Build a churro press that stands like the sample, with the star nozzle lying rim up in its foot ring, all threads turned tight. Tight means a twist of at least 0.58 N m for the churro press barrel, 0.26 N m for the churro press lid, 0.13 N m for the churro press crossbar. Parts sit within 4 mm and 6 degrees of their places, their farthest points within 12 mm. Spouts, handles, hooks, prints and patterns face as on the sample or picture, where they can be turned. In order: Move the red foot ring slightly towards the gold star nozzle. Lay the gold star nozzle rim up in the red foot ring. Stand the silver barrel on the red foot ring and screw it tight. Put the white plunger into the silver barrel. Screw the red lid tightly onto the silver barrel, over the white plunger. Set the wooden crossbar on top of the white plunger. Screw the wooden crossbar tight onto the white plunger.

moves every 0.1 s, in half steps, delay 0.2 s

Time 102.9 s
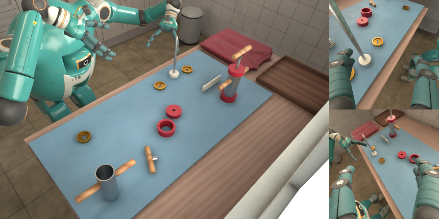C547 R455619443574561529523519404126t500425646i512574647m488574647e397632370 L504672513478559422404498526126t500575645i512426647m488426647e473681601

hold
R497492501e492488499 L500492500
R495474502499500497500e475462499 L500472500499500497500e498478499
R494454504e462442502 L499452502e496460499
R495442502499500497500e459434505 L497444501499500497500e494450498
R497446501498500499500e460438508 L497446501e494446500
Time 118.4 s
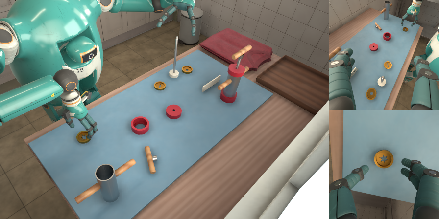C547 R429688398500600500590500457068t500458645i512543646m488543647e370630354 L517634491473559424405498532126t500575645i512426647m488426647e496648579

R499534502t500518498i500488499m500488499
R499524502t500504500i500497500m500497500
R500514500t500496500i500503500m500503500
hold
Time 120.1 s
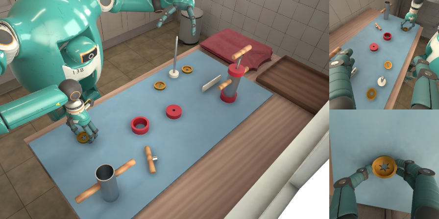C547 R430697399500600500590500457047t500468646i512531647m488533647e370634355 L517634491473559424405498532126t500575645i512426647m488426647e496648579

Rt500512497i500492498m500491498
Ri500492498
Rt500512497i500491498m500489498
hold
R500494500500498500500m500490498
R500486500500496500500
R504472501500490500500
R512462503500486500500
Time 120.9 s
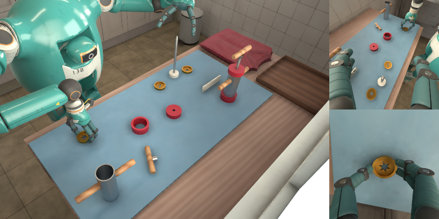C547 R430695399500600500591500458047t500468645i512531646m488533647e370634355 L517634491473559424405498532126t500575645i512426647m488426647e496648579

R529460507500482500500
R549464513502478501500
R571468517500474500500
R586474521500472500500
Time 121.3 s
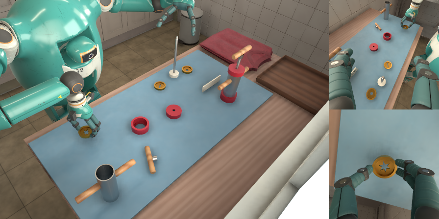C547 R436687401500600500596500471047t500468645i512531646m488533647e377631355 L517634491473559424405498532126t500575645i512426647m488426647e496648579

R594480524500472500500
R596480525500474500500
R597480526498474499500
R597480526498472499500
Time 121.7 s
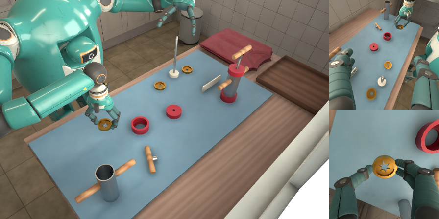C547 R456682406499600500600501492047t500468645i512531646m488533647e397631361 L517634491473559424405498532126t500575645i512426647m488426647e496648579

R594482524500472500500
R586486521500472500500
R571496517500476500500
R551506514499480497500
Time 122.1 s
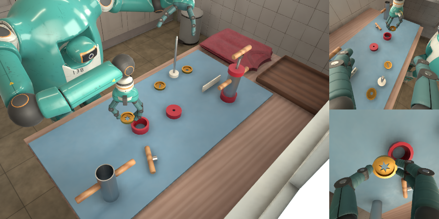C547 R476678411499600500599501513047t500468645i512531646m488533647e415629371 L517634491473559424405498532126t500575645i512426647m488426647e496648579

R529512507499484497500
R512512503501490498500
hold
hold
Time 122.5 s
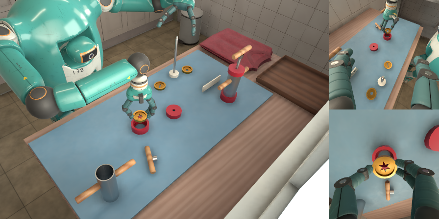C547 R484680413500600500597500525047t500468645i512531646m488533647e421630376 L517634491473559424405498532126t500575645i512426647m488426647e496648579

hold
R500504500
R498508499
R497516501
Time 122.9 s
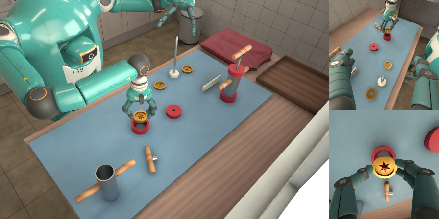C547 R484681413500600500597500525047t500468645i512531646m488533647e420630376 L517634491473559424405498532126t500575645i512426647m488426647e496648579

R497522503
R497526503e497508497
R497526501
R498524499
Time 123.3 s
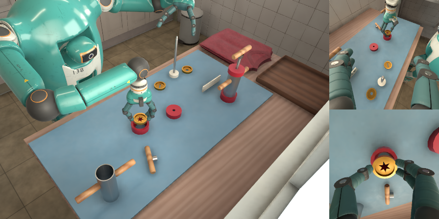C547 R483686414500600500597500525047t500468645i512531646m488533647e420632375 L517634491473559424405498532126t500575645i512426647m488426647e496648579

R499520502
R500514500
hold
R498504499
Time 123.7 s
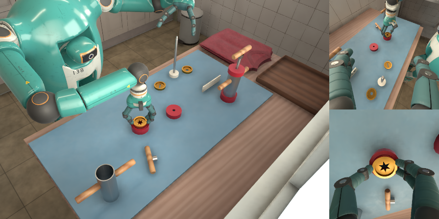C547 R483690414500600500597500525047t500468645i512531646m488532647e420635375 L517634491473559424405498532126t500575645i512426647m488426647e496648579

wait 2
Rt500506499i500496499m500495499
Rt500501500i500500501m500500501
Rt500499500i500502500m500502500
Rt500498500i500503500m500503500
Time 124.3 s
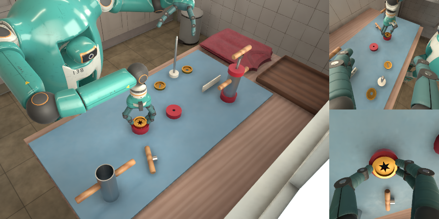C547 R483690414501600500597499525047t500467646i512531646m488533646e419635375 L517634491473559424405498532126t500575645i512426647m488426647e496648579

R501506498t500497500i500504500m500504500
R501504498t500492499i500509500m500509500
R500498500499498502500t500488500i500517500m500516500
R500490500499494502500i500518500m500518500
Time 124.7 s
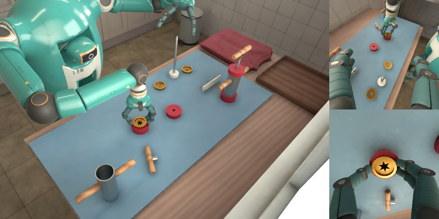C547 R483690414501600500597499525052t500464646i512533646m488534646e419635375 L517634491473559424405498532126t500575645i512426647m488426647e496648579

R500474496500488500500i500511500m500509500
R497460490500482500500i500502500m500501500
R493452474500468500500i500497500m500496500
R488450454501454503500
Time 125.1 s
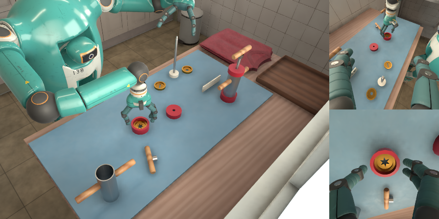C547 R483686413500600500595500531079t500453646i512549646m488550647e419632374 L517634491473559424405498532126t500575645i512426647m488426647e496648579

R482452432501442503500
R477454418502434501500
R475456411500428500500
R474456408499426502500
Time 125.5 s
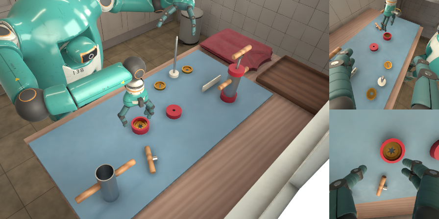C547 R480675401500600500577500564076t500453646i512547646m488546646e412626368 L517634491473559424405498532126t500575645i512426647m488426647e496648579

R474456408501426503500
R475458411501428503500
R476456409500426500500
R476456409500426500500
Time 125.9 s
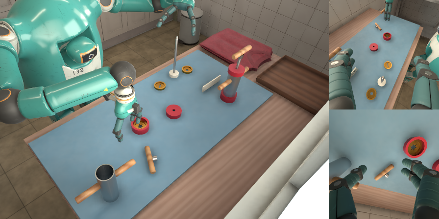C547 R474666381500600501532499595076t500453646i512546646m488546647e402620363 L517634491473559424405498532126t500575645i512426647m488426647e496648579

R473456410501426503500
R473456410501426503500
R475458411500426500500
R477464416500428500500e490474498
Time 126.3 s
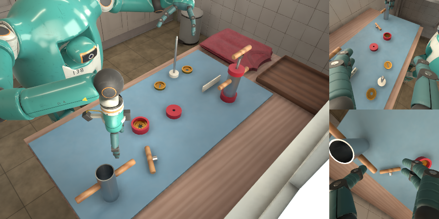C547 R469656361500600501476499597076t500453646i512546646m488546647e396615360 L517634491473559424405498532126t500575645i512426647m488426647e496648579

R480476432499434502500e496478500
R486490449499442502500
R493500469500458500500
R497506486500476500500
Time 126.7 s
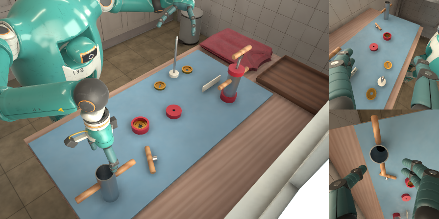C547 R464649344500600501432500573076t500453646i512546646m488546647e395612360 L517634491473559424405498532126t500575645i512426647m488426647e496648579

R500506496500490500500
hold
hold
hold
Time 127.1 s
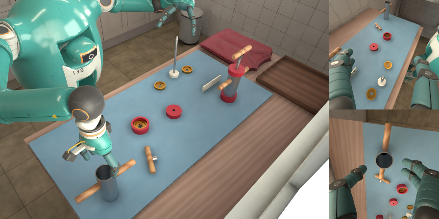C547 R464650341500600501421500561076t500453646i512546646m488546647e395612360 L517634491473559424405498532126t500575645i512426647m488426647e496648579

R499506502
R501512503498498499500
R501524503
R500534504
R501544503
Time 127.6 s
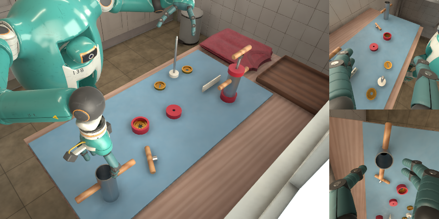C547 R464652342501600500420501561076t500453646i512546646m488546647e394613360 L517634491473559424405498532126t500575645i512426647m488426647e496648579

R501546503
R501544503
R499538502
R500528500
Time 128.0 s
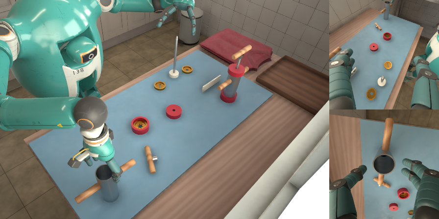C547 R464661342500600500421501561076t500453646i512546646m488546647e393618359 L517634491473559424405498532126t500575645i512426647m488426647e496648579

R500516500
R500508500
hold
hold
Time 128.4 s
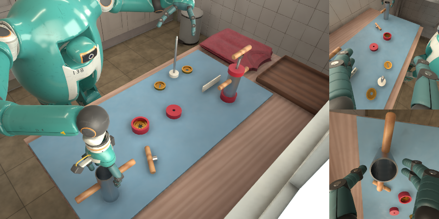C547 R464666342500600500421500561076t500453646i512546646m488546647e392620358 L517634491473559424405498532126t500575645i512426647m488426647e496648579

hold
Rt500506500i500491500m500491500
R500500500499500502500t500510500i500488500m500488500
Ri500488500m500488500
Rt500511500i500488500m500488500
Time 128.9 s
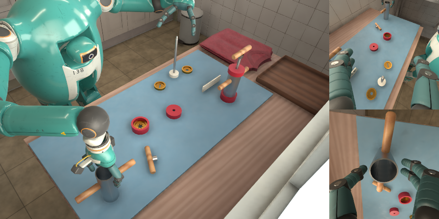C547 R464667342500600500421500561065t500458646i512540646m488540647e393620358 L517634491473559424405498532126t500575645i512426647m488426647e496648579

Rt500512500i500488500m500488500
Rt500512500i500490500m500490500
Rt500512497i500492498m500493498
R500500500t500525492i500482495m500483495
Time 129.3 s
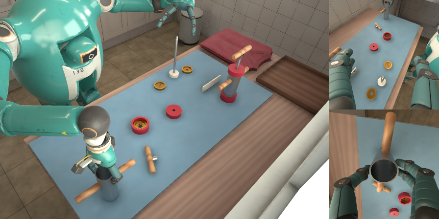C547 R464666342500600499421500561048t500466647i512531647m488530647e393620359 L517634491473559424405498532126t500575645i512426647m488426647e496648579

Rt500535485i500474491m500475491
Rt500533486m500474491
R500496500500498500500t500535485i500470490m500471490
R500490500500496500500t500534486
R501478503500492500500
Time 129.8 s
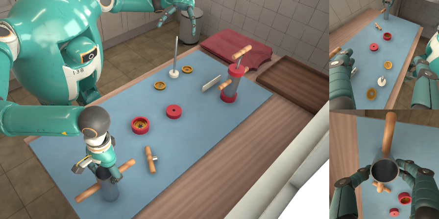C547 R464667342500600500420500561046t500468645i512531647m488530647e393620359 L517634491473559424405498532126t500575645i512426647m488426647e496648579

R503466508500488500500
R508462524501480498500
R514464546500474500500
R520472568500470500500e513482505
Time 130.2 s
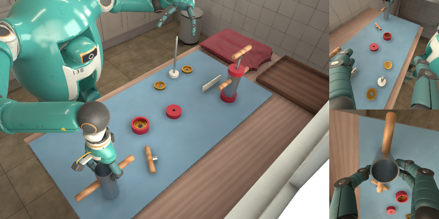C547 R465661344500600499416500554046t500468645i512531647m488530647e394618359 L517634491473559424405498532126t500575645i512426647m488426647e496648579

R527482588502466501500
R529488600502464501500
R532488605500462500500
R531488607500462500500e538484519
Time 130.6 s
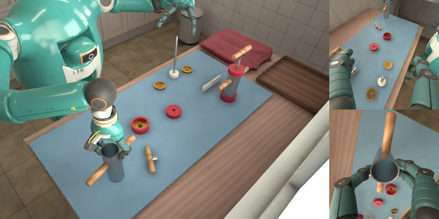C547 R469656360500600500405500532046t500468645i512531647m488530647e398615361 L517634491473559424405498532126t500575645i512426647m488426647e496648579

R532490605502464501500e541474523
R532490605502464501500e545482527
R532490605502462501500e550492531
R530490602501462498500e552494536
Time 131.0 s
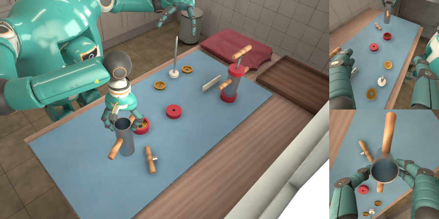C547 R475654383500600499400500505046t500468645i512531647m488530647e407612366 L517634491473559424405498532126t500575645i512426647m488426647e496648579

R529494600500464500500e552498538
R527500590502466501500e547500538
R520510568502470501500
R513512544501476498500
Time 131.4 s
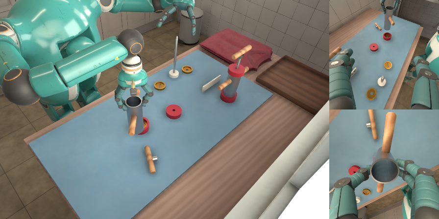C547 R482652406500600499403500476046t500468645i512531647m488530647e419611374 L517634491473559424405498532126t500575645i512426647m488426647e496648579

R506516522500484500500
R502510507500492500500
hold
hold
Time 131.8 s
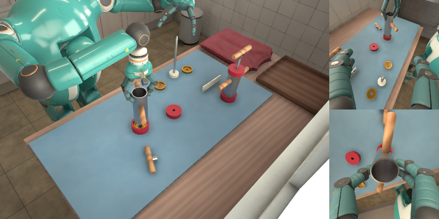C547 R484655414500600500408500461046t500468645i512531647m488530647e422613377 L517634491473559424405498532126t500575645i512426647m488426647e496648579

R500500500
hold
R500502500500498500500
R499504497
R497508497499498502500
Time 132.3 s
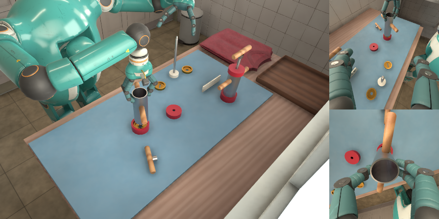C547 R484656415500600500408500460046t500468645i512531647m488530647e422613377 L517634491473559424405498532126t500575645i512426647m488426647e496648579

R497512497497496503500
R498516499
R498518499499498502500
R498518499
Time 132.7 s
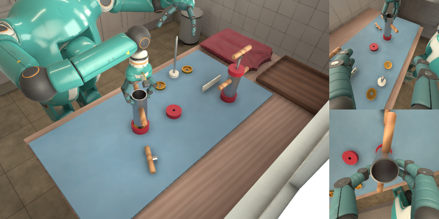C547 R484658414499600498409498458046t500468645i512531647m488530647e422614377 L517634491473559424405498532126t500575645i512426647m488426647e496648579

R500516500
R500512500
R500508500
R500510500
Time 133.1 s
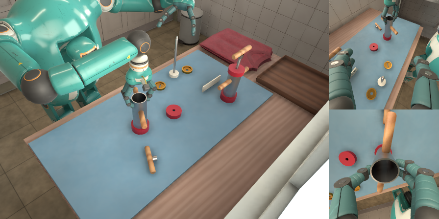C547 R483661414499600498409498458046t500468645i512531647m488530647e422616377 L517634491473559424405498532126t500575645i512426647m488426647e496648579

hold
Rt500533487
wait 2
R502512501500514500500
R502516501498534499500
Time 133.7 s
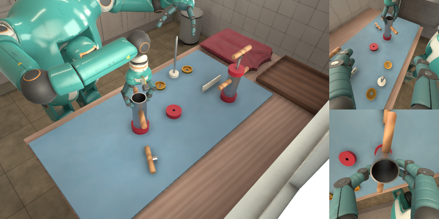C547 R483661414499600498409498458045t500468645i512531647m488531647e422616377 L517634491473559424405498532126t500575645i512426647m488426647e496648579

R502516501498568499500
R503516499500600500500e501502498
R501516498501616498500e499500497
R501516498499620497500t500534486i500471491m500472491e497504497
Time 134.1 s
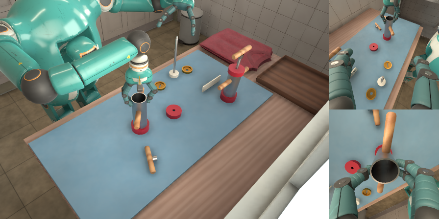C547 R483661414498600499400498504045t500468645i512531646m488530646e422615377 L517634491473559424405498532126t500575645i512426647m488426647e496648579

R501516498498618499500e497504497
R501516498500618500500e497504497
R501516498499620497500e494504493
R499516497499620497500e494504493
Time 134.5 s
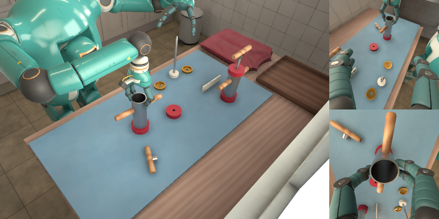C547 R483662414497600501440498580045t500468645i512531646m488530646e422615376 L517634491473559424405498532126t500575645i512426647m488426647e496648579

R499516497498620499500e494504493
R499516497498620499500e495502496
R498516499498618499500e493500495
R498516499498618499500e495500496
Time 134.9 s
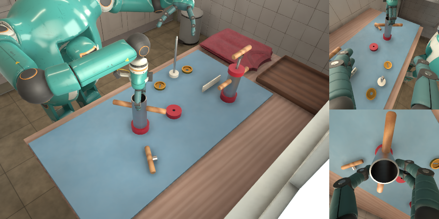C547 R483662413500600503524497597046t500467645i512530646m488530646e420614375 L517634491473559424405498532126t500575645i512426647m488426647e496648579

R498516499497620501500e497500497
R498516499497620501500e497498497
R498516499498620499500e496498499
R497516501498620499500e498498499
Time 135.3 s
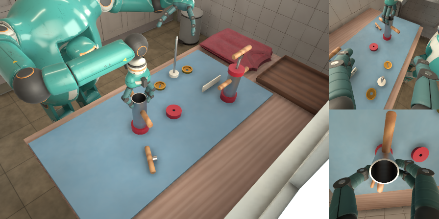C547 R483662413502600503591497542046t500467645i512530646m488530646e419613374 L517634491473559424405498532126t500575645i512426647m488426647e496648579

R499516502498618499500e502498501
R499516502500618500500e504498501
R499516502500618500500e503498503
R499516502500620500500e505496504
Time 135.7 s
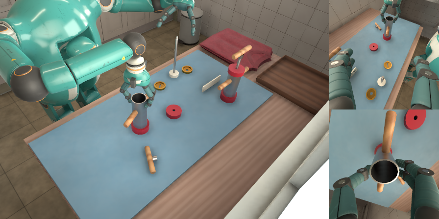C547 R483662413504600501590497457045t500468645i512530646m488530646e419611374 L517634491473559424405498532126t500575645i512426647m488426647e496648579

R501516503500618500500e506496507
R502516501500618500500e506498507
R502514501498618499500e506498507
R502516501498620499500e509498506
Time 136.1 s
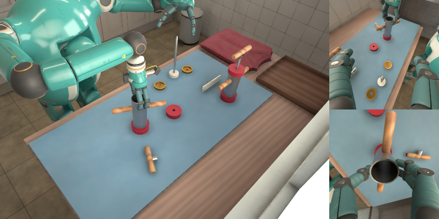C547 R483662414503600499523498403045t500468645i512531646m488530646e419609375 L516633491473559424405498532126t500575645i512426647m488426647e496648579

R502516501498620499500e507496505
R503514499500610500500e507496505
R503514499500568500500
R501514498500526500500
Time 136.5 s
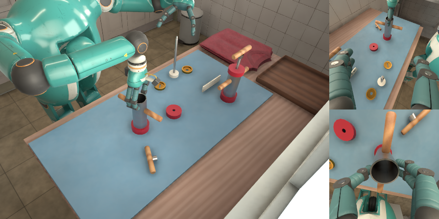C547 R483662414500600498441498419045t500468644i512531646m488530646e420607376 L517634491473559424405498532126t500575645i512426647m488426647e496648579

hold
hold
R503508499t500526491i500478494m500478494
R503504499t500509498i500492499m500492499
R500502500t500499500i500501500m500501500
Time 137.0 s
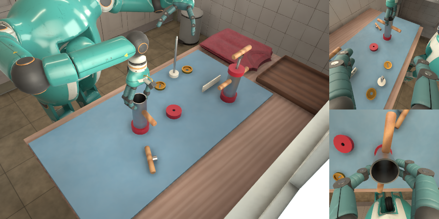C547 R483662414500600498432499426046t500468644i512531646m488530646e420606377 L517633491473559424405498532126t500575645i512426647m488426647e496648579

Rt500498500i500502500m500502500
R501504498500502500500t500497500i500503500m500503500
R503504499500494500500t500497500i500503500m500503500
R500502500499452502500t500492501i500507500m500508500
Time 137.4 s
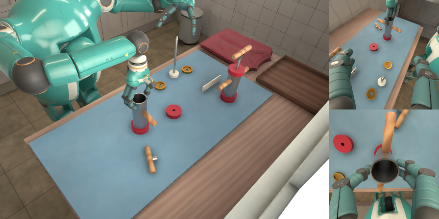C547 R483662414500600498432498427051t500465644i512534646m488533646e420606376 L517633491473559424405498532126t500575645i512426647m488426647e496648579

R500502500501410503500t500494501
R498502499501392503500i500504500m500505500
R498502499501388503500t500499500
R498500499501388503500e495506496
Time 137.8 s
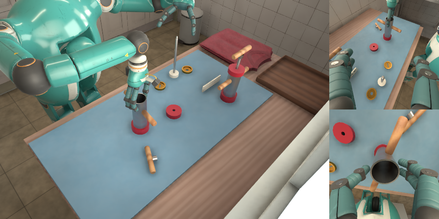C547 R483662414501600498471498404064t500459645i512539646m488540647e420608376 L517633491473559424405498532126t500575645i512426647m488426647e496648579

R498502499501390503500
R501502498501390503500
R501504498501388503500
R501500498501388503500
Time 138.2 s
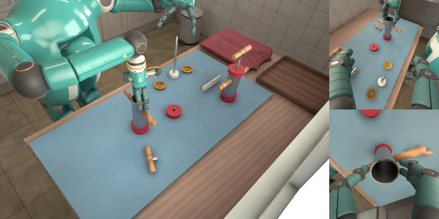C547 R483662414502600499552498415065t500458645i512540646m488540646e419610375 L517633491473559424405498532126t500575645i512426647m488426647e496648579

R501502498501390503500e499504497
R500502500503388503500
R500500500501388503500
R500500500502388501500
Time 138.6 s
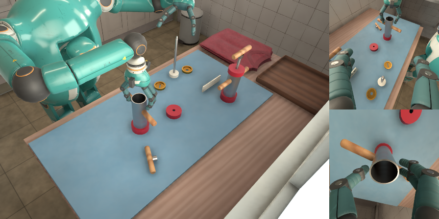C547 R483662413502600501598498483065t500458645i512540646m488540646e419612374 L517634491473559424405498532126t500575645i512426647m488426647e496648579

R501502498501386503500
R503502499501388503500e505504504
R502502501501390503500
R502500501501388503500
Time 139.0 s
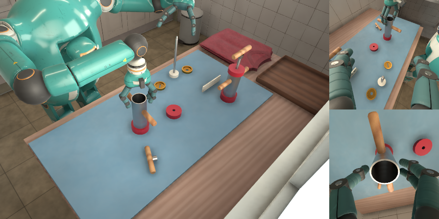C547 R483662413501600502578498562065t500458645i512540646m488540646e420614375 L517634491473559424405498532126t500575645i512426647m488426647e496648579

R502502501501388503500
R502500501502388501500
R500500500502388501500e503500503
R501500503501388503500
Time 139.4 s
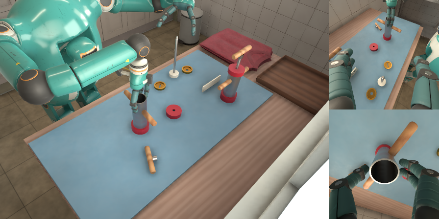C547 R483662413498600502506498600065t500458645i512540646m488540646e421616376 L517634491473559424405498532126t500575645i512426647m488426647e496648579

R501500503501388503500
R501502503502388501500
R500502500502388501500
R499502502499388502500e502498501
